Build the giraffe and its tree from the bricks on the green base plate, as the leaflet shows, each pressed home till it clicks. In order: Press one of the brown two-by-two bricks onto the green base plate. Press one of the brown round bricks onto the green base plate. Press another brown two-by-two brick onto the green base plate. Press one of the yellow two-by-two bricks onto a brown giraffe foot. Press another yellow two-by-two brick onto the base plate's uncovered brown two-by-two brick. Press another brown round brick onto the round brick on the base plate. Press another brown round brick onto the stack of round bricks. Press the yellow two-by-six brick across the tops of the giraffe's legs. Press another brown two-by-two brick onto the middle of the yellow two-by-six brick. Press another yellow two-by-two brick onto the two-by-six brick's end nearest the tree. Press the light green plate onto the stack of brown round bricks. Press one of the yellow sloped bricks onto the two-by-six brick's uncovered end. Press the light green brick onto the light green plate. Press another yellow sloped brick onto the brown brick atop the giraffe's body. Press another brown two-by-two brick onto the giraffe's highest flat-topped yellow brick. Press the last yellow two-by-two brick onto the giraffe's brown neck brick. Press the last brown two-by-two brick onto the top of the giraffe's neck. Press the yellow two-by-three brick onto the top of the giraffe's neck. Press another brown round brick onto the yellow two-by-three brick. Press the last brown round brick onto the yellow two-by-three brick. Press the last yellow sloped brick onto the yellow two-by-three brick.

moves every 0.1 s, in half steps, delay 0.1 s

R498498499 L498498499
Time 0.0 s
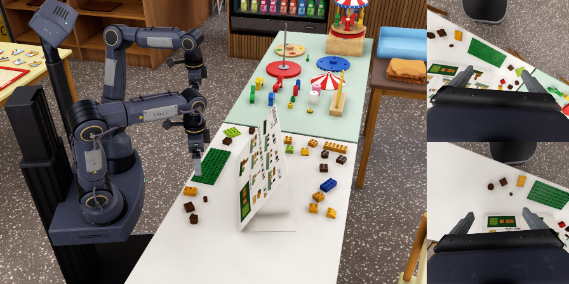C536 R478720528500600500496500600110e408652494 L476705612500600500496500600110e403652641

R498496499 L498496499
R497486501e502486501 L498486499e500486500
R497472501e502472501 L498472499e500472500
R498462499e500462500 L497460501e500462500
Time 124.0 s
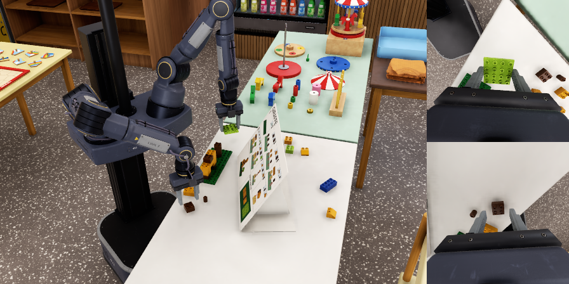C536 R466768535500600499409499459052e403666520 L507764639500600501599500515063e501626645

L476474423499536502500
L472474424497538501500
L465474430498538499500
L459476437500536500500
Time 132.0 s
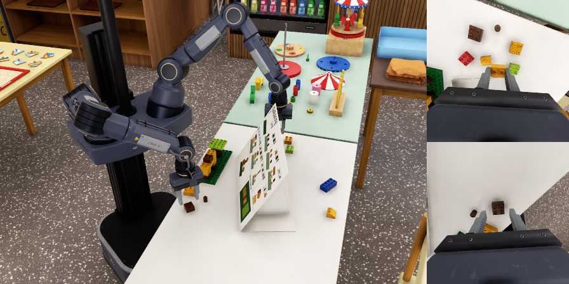C536 R466768535500600500409499459052e403666520 L552759627501600500599499483030e512636656

L389486505500506500500
L392486485500506500500
L398486464501506503500
L407486448501508503500
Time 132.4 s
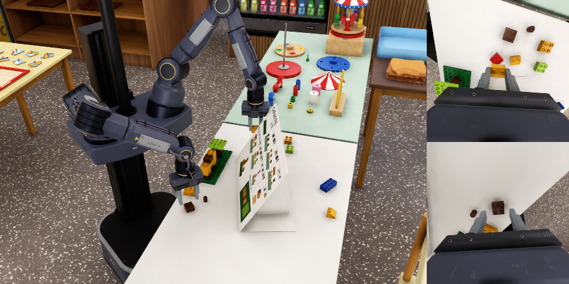C536 R466768535500600499409499459052e403666520 L529756626501600500598499479030e503628654

L414488435500508500500
L419488424500506500500
L426488422500506500500e490496453
L427490420499506502500e488500450
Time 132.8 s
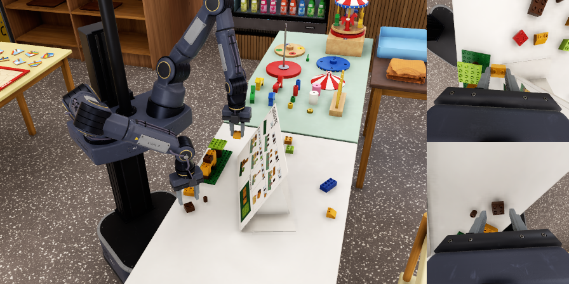C536 R466768535500600499409499459052e403666520 L511754611500600500597500474030e499625644

L427490420499506502500e484500445
L425488418500506500500e481502441
L427488420498506499500
L427492420498506499500
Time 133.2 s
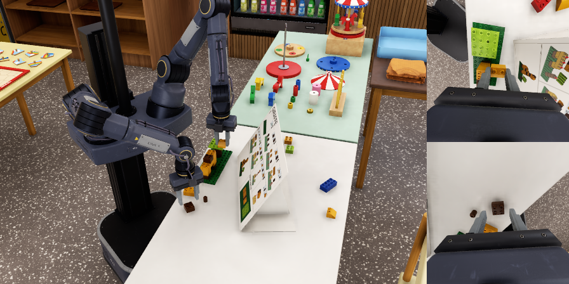C536 R466768535500600499409499459052e403666520 L494751593500600500595500469030e494625631

L433496426500506500500
L445510441
L467534466499504502500
L485542487
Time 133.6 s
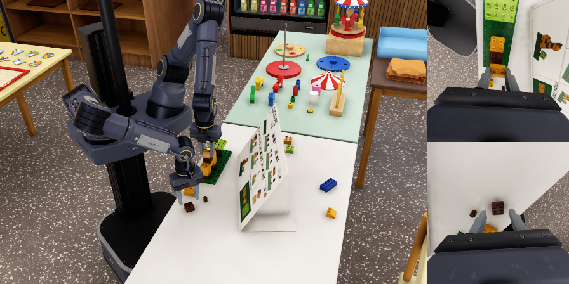C536 R466768535500600500409500459052e403666520 L481753579501600501594500466030e490629618

L495534496
L499520502
hold
L499500502
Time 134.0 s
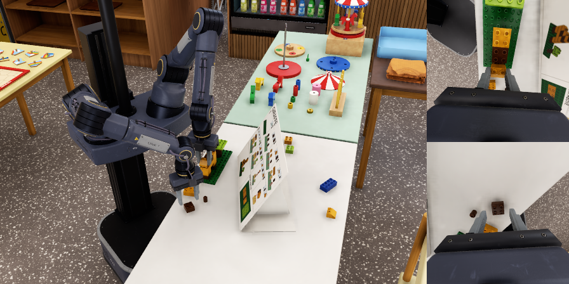C536 R466768535500600500409500459052e403666520 L480759578500600500594500465030e490632613

hold
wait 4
L500500506
L503502509
L502504507
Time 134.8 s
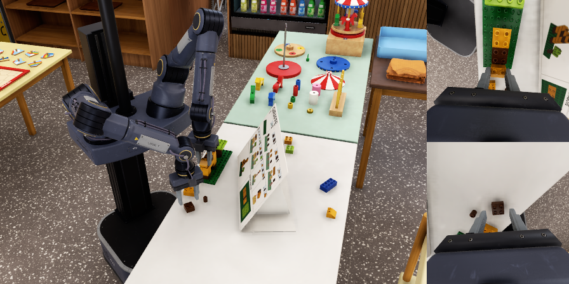C536 R466768535500600500409500459052e403666520 L481760578500600500594500465030e490632614

L501504504
L499504504
L499506502
L499512502
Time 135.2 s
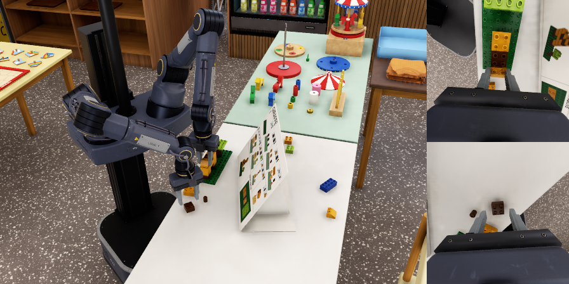C536 R466768535500600500409500459052e403666520 L481761579500600500594500465030e490632613

L499516502
L499514502
L499512502
hold
hold
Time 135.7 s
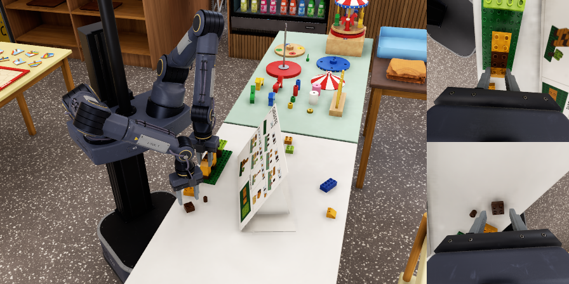C536 R466769535500600500409500459052e403666520 L481762579500600500594500465030e491633612

L499506502500500500510
L499500502500500500511
L499498502
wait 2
L497494501
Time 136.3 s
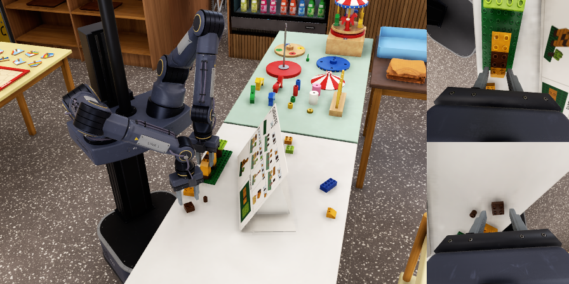C536 R466768535500600500409500459052e403666520 L481762579500600500594500465041e490632612

L497476501
L503456505500500500510
L525452529
L546456552500498500500
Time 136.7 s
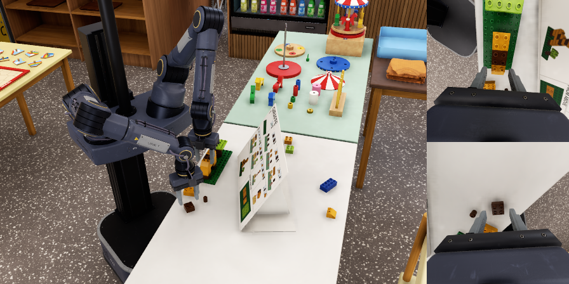C536 R466768535500600500409500459052e403666520 L482755580500600500594500465051e491628621

L561478572
L568502578
L568514578
L568516578500498500500
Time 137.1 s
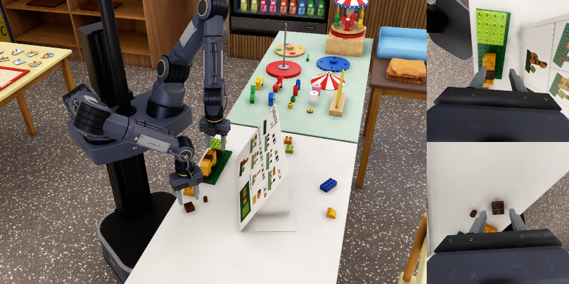C536 R466768535500600500409500459052e403666520 L496752595500600500594500466051e497626636

L568516578
L568516578
L568516578
L568516576501498498500
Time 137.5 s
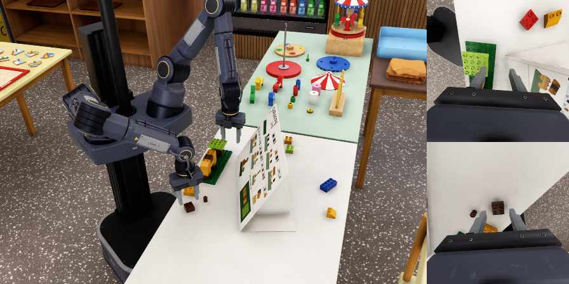C536 R466768535500600500409500459052e403666520 L511756612499600500594501466051e502627647

L575518568
L583518557
L589518543
L594520528
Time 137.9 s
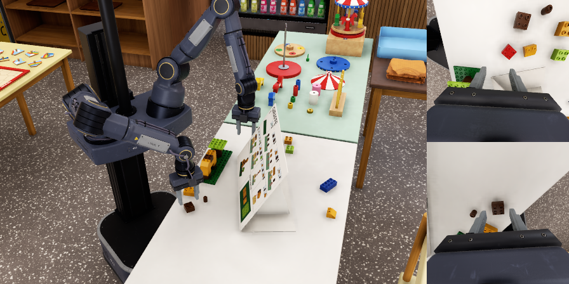C536 R466768535500600500409500459052e403666520 L529760626500600500595500467051e509633655

L598520508500498500500
L600518490
L596516476
L593516464
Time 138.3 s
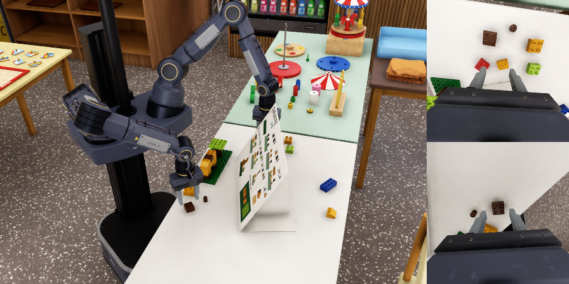C536 R466768535500600499409500459052e403666520 L551765627499600500595501468051e518644656

L577512463501498498500
L563510465
L546506475
L528502484
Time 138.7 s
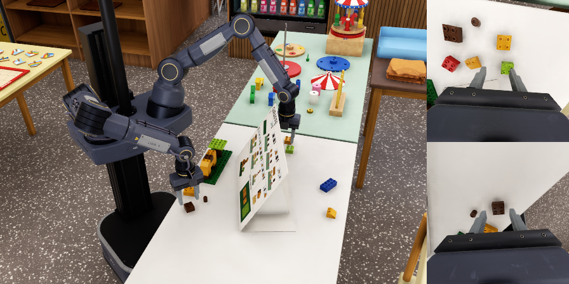C536 R466768535500600499409499459052e403666520 L567768619499600500595501469051e525653651

L511500493
L501498498
hold
L498498499
hold
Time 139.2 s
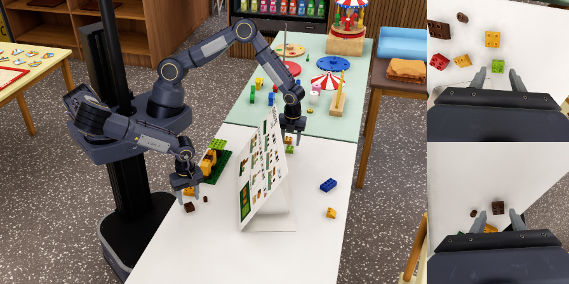C536 R466768535500600499409499459052e403666520 L570769618500600500595500469051e525654651

hold
hold
L498526499
L498550499500500500471
L498544499
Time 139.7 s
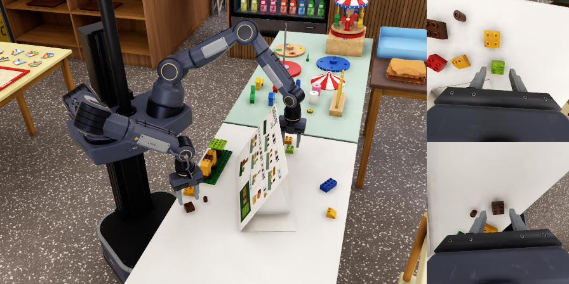C536 R466768535500600499409499459052e403666520 L570775617499600500595501469051e527659649

L498520499
hold
hold
L497498501498500499490
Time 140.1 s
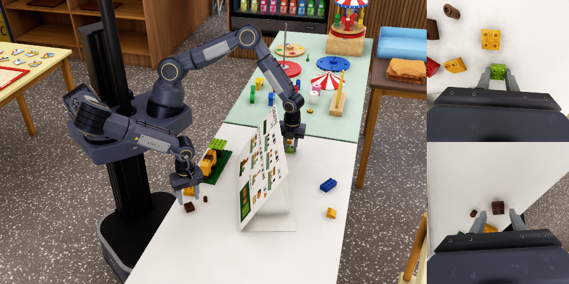C536 R466768535500600499409499459052e403666520 L570777617500600500595500469031e528660649

L497498501498500499490
L497496501
L493478502
L486456506
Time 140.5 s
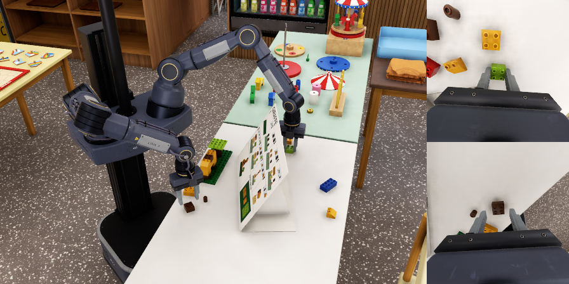C536 R466769535500600499409499459052e403666520 L570776618500600500595500469030e527659650

L458444520
L430446535500502500500
L413458544
L406472546502502501500
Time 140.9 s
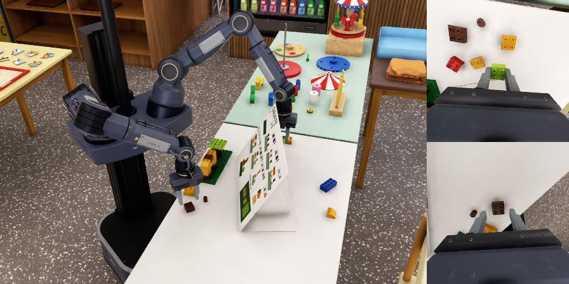C536 R466768535500600499409499459052e403666520 L557765624500600499595499468030e519644655

L401476542
L401476529
L397476514
L396476499500502500500
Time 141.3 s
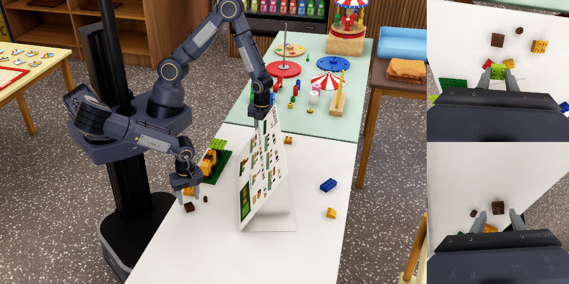C536 R466768535500600499409499459052e403666520 L535760631500600500595500467030e509632658

L397476482
L401476469
L403478457
L407480450499502502500
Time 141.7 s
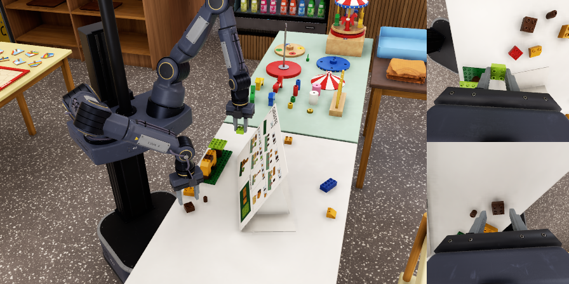C536 R466768535500600499409499459052e403666520 L513755624501600500594499466030e499625653

L411482449
L418486453
L434502462e494500458
L453518475500502500500e507510450
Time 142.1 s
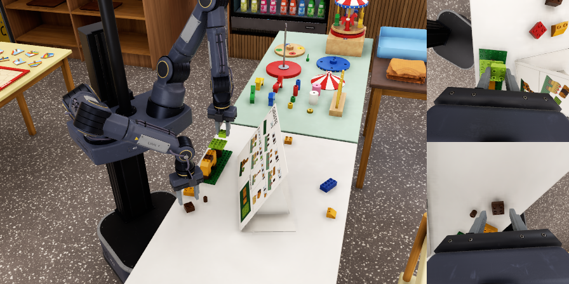C536 R466768535500600499409499459052e403666520 L496753614500600500594500466030e495622645

L477524486e511514453
L491524495e510514463
Le506510481
L499502502
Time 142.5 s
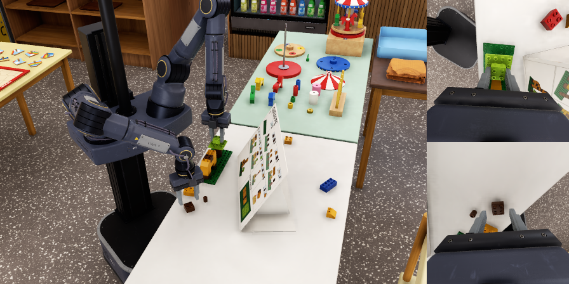C536 R466769535500600500409499459052e403666520 L493758612500600500594500465030e496625637

hold
hold
L499500502
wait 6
L497500501
L497502501
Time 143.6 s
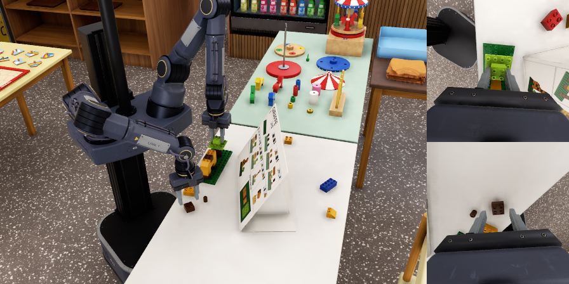C536 R466768535500600500409499459052e403666520 L494758613500600500594500465030e496625637

L497506501
L497510501
L500512500
L499514502
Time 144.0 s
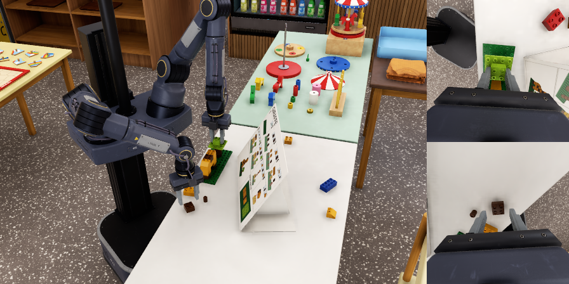C536 R466768535500600499409500459052e403666520 L493759613500600500594500465030e497626634

L499514502
hold
hold
L499504502501500503510
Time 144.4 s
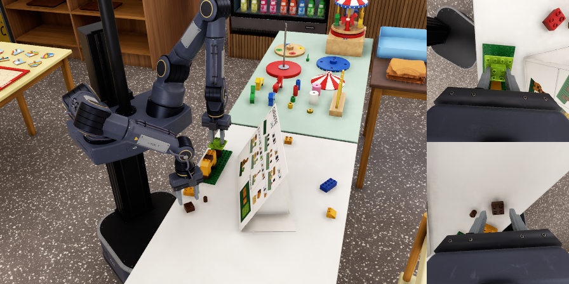C536 R466769535500600500409500459052e403666520 L494760613501600500594499465031e497626634

L499498502501500503511
L497498501500500500500
hold
hold
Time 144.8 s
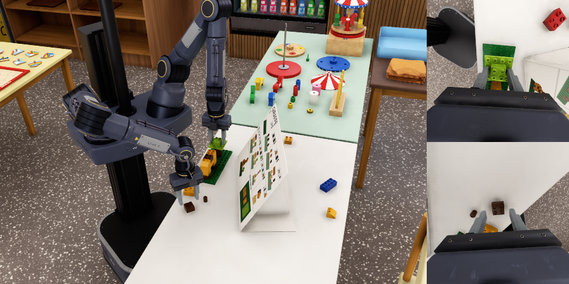C536 R466768535500600500409500459052e403666520 L493760613500600500594500465042e497626635

L499494502
L500474500
L508454502500496500500
L539458516500490500500
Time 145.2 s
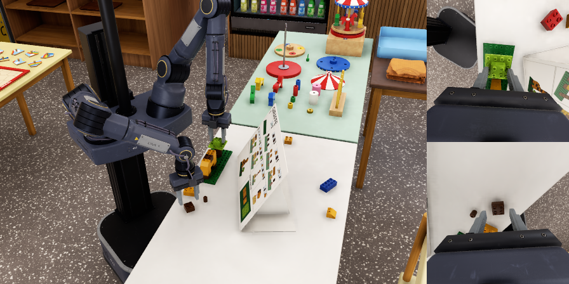C536 R466768535500600500409500459052e403666520 L494754613500600500594500466042e496623642

L573478529500484500500
L594504536500480500500
L597526537500478500500
L600538534500478500500
